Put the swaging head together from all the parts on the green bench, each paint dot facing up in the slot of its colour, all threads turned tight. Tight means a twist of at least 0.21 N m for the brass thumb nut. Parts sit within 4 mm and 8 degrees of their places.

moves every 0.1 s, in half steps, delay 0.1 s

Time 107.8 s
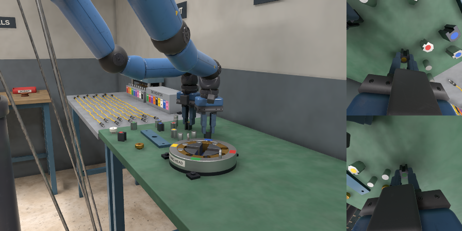C513 R533573508500600500599500513022e498489441 L517573540500600500417500556022e450505498

R492450464501508498500
R486448446500510500500
R482452429499514502500
R479472402499520502500
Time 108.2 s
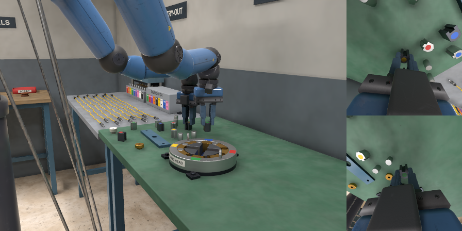C513 R530562499500600501600500507022e493500430 L517573540500600499417500556022e450505498

R475492380499524502500
R471500369499524502500
R471502366498526499500
R471502366498526499500
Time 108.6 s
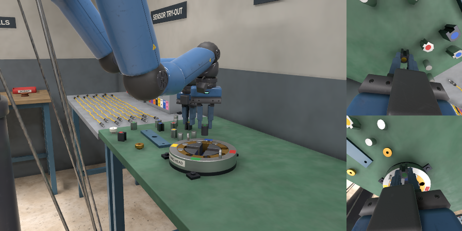C513 R525560473500600501599500489022e484513409 L517573540500600499417500556022e450505498

R471500374499524502500
R474502393499522502500
R481504418497518500500
R491508450497510500500 L500500500
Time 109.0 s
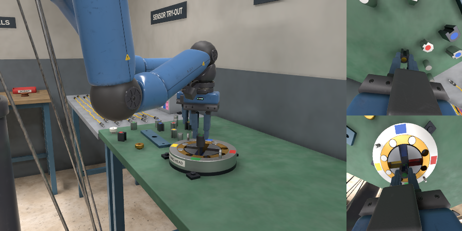C513 R519560448500600501596500472022e472519388 L517573540500600500417500556022e450505498

R494510476500504500500
R498506493500502500500
hold
hold
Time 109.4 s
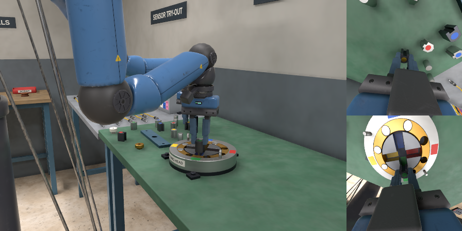C513 R518562443500600500595500468022e468520383 L517573540500600500417500556022e450505498

hold
R498498499
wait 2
R500502500
R500506500
R500510500
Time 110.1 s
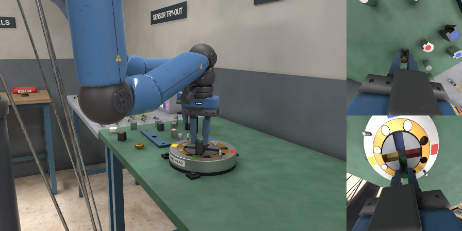C513 R518562443500600500595500468022e468520383 L517573540500600500417500556022e450505498

R498516499
R498520499
R498522496
R500518497
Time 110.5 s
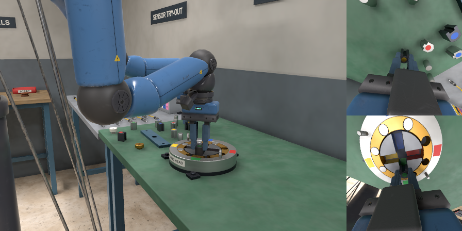C513 R518566443500600500595500468022e467520382 L517573540500600500417500556022e450505498

R500512500
hold
hold
hold
hold
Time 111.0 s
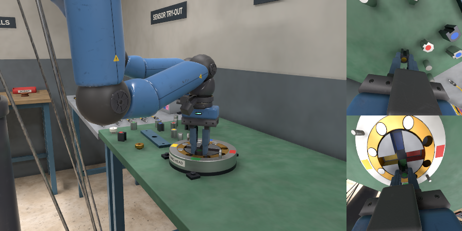C513 R518569442500600500595500468022e467520382 L517573540500600500417500556022e450505498

R498500499500500500510
hold
hold
hold
hold
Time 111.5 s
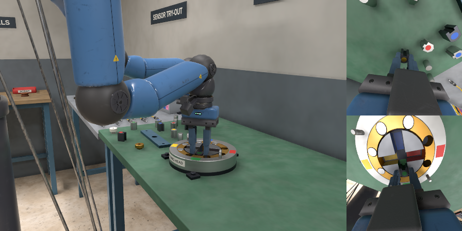C513 R518569442500600500595500468032e467520382 L517573540500600500417500556022e450505498

hold
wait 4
R507482501 L499478492500494500500
R519468506 L498454477500486500500
R545474512 L496428446500468500500
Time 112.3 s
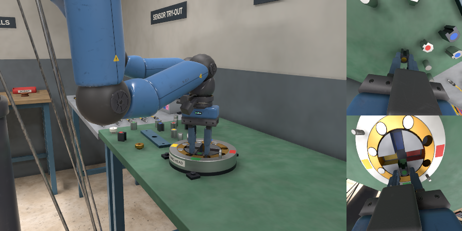C513 R519567442500600500595500469032e467520382 L517572539500600500416500555022e449506497

R573488516500500500503 L494412415500448500500
R601496524 L494430388500430500500
R617500527 L494462370499420502500
R610500526 L493486364499416502500
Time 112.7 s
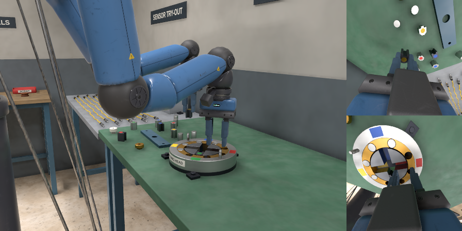C513 R534564446500600500595500469032e477518392 L516556522501600501402501521022e444511488

R589498522 L493496364499416502500
R556498515 L491500365497414500500
R526498507 L491500365497414500500
L489500363499414502500
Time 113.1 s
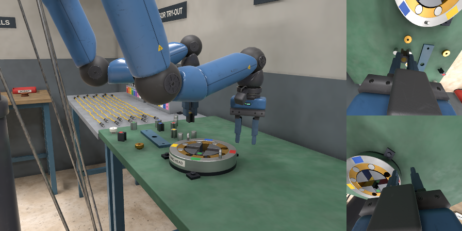C513 R554564451499600500595501469035e492513401 L515554493500600501409501459022e438514477

R500498500 L489500366499416502500
L493506380498426499500
L496514398498438499500
L497526434499458502500
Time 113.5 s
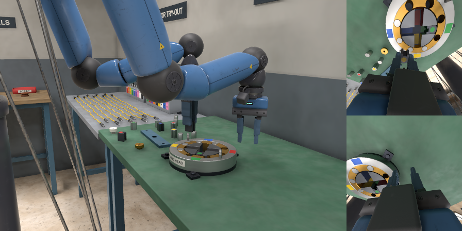C513 R554564451500600500595500469035e492513402 L513554465500600501449501414022e435516470

L498534466499478502500
L499528489
L500516497498498499500
L500506500
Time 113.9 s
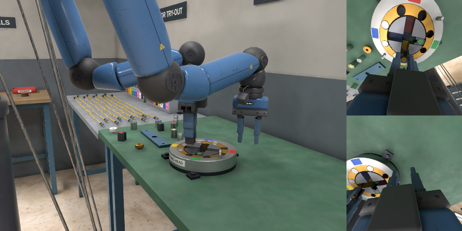C513 R555564452500600500595500469035e492513402 L512561455500600500468500405022e435516467

hold
L498500499
hold
hold
hold
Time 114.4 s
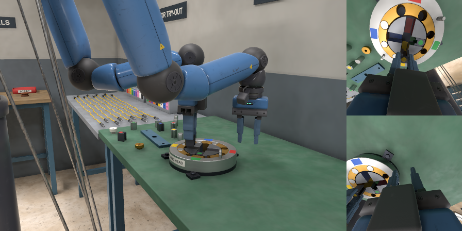C513 R555564452500600500595500469035e492513402 L512562455500600500468500405022e434516467

L499502502
L499504502
L497510500
L498516499
L498520499
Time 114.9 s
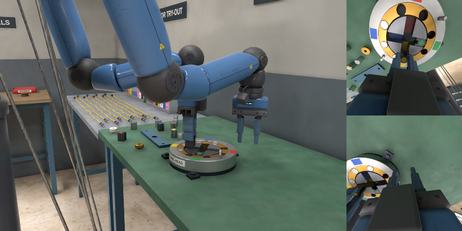C513 R555564452500600500595500469035e492513402 L512563455500600500468500405022e434516468

L497522500
L497520500
L500512500
L500504500
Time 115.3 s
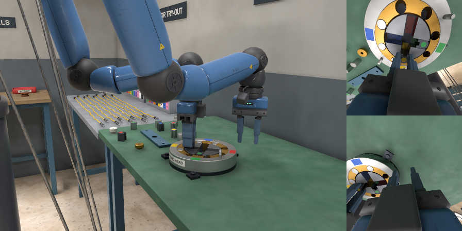C513 R555564452500600500595500469035e492513402 L512568455500600500468500405022e433516468

hold
hold
L498500499500500500510
hold
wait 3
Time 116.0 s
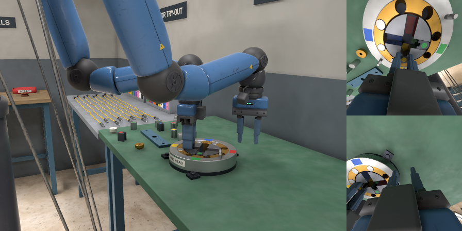C513 R555564452500600500595500469035e492513402 L512569455500600500468500405022e433516468

hold
hold
hold
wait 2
L507496498
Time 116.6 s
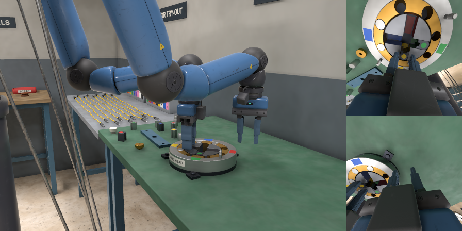C513 R555564452500600500595500469035e492513402 L511569455500600500468500405032e433516468

L514494496500500500468
hold
hold
hold
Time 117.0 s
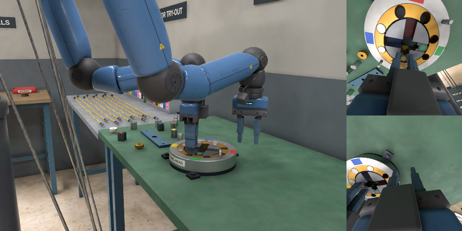C513 R555564452500600500595500469035e492513402 L513568455500600500468500405015e435516467

L500498500
hold
L500500500
L500506500
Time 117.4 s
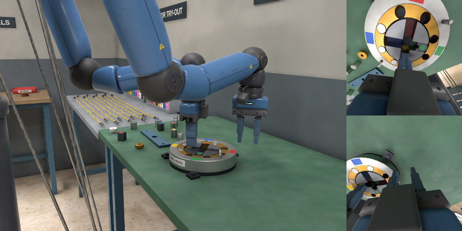C513 R554564452500600500595500469035e492513402 L513568455500600500468500405000e435516467

L500510500
hold
L497502500
L494502500
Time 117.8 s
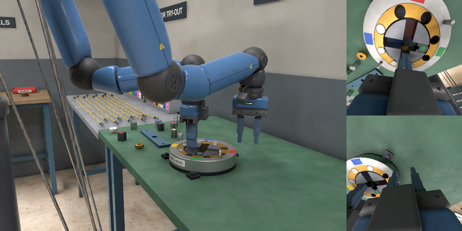C513 R554564452500600500595500469035e492513402 L513569455500600500468500405000e435516467

L493502502
L493502502
hold
L497496500
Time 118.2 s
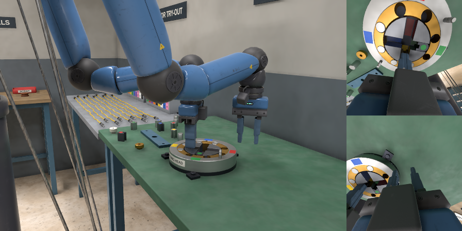C513 R555564452500600500595500468035e492513402 L513569455500600500468500405000e434516468

L497490500500500500531
L500490500
hold
hold
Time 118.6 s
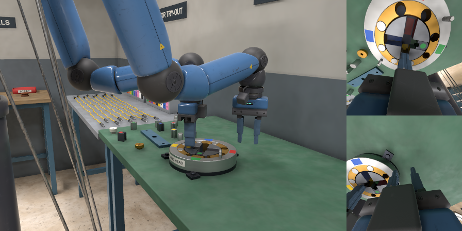C513 R554564452500600500595500469035e492513402 L512568455500600500468500405001e433516468

hold
hold
hold
hold
L496478507500502500500
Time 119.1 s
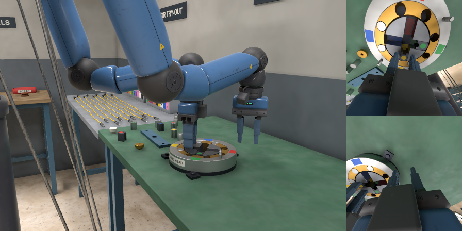C513 R555564452500600500595500469035e492513402 L512568455500600500468500405031e434516468

L493458520500506500500
R496498505 L485454551500516500500
R490498515 L476462582500524500505
R474500539 L468478607500530500500
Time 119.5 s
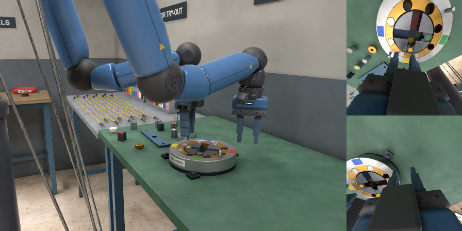C513 R554564452500600500595500468035e492513402 L510559463500600500460500408031e432516469

R460500564 L462492623502536501500
R445500587 L459500629502538501500
R434498604 L459500629502538501500
R428500610 L459500629502538501500
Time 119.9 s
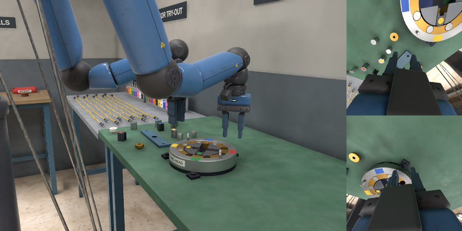C513 R544564468500600500595500469035e491512407 L502558490500600499437499422036e426518474

R430498611 L461502630501538498500
R430498611 L462512629501538498500
R431500607 L462524626503538500500
R441504592 L464534615502534501500
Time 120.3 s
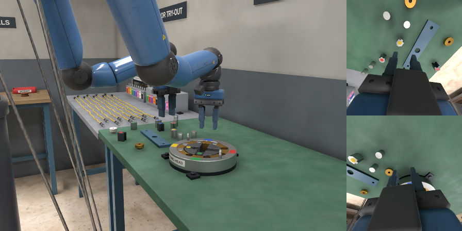C513 R528564492500600500595500469035e490507421 L493559518501600499418500443036e424518480

R453510573 L470538596502528501500
R472512544 L482530564503518500500
R486512519 L491516532503510500500
R496506505 L498506511
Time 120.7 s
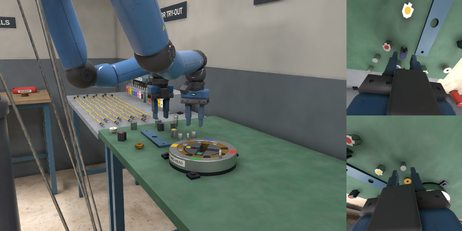C513 R520566506500600500595499468035e488500432 L488566536500600499409500459036e426517486

R500500500
hold
hold
R500500500 L500500500
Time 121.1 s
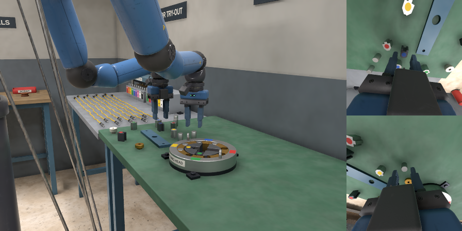C513 R519567506500600500595500468035e488499433 L488567536500600500408500460036e426517486

hold
hold
hold
hold
R500510500 L500510500500502500500
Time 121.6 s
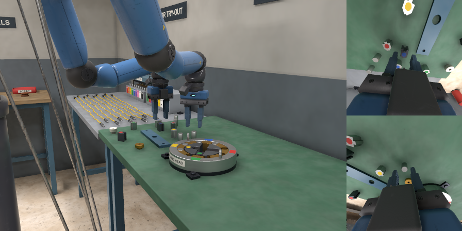C513 R519567506500600500595500468035e488499433 L488567536500600500408500460036e426517486

R500522500 L500522500
R500528500 L498528499500502500500
R500526500500500500465 L498528499500502500464
R501518498 L500518500
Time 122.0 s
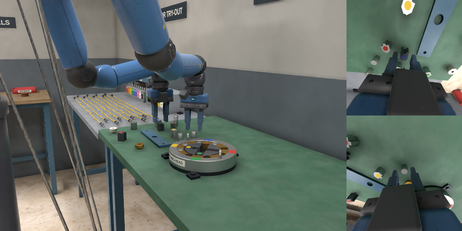C513 R519571506500600500595500468035e488499434 L488571536500600500408500461036e426517486

R500508497 L500508500
R498502499
hold
hold
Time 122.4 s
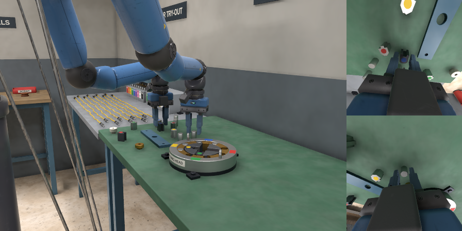C513 R520573506500600500595500468021e489498434 L488574536500600500408500462024e425517486

hold
hold
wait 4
R502480491
R508458478
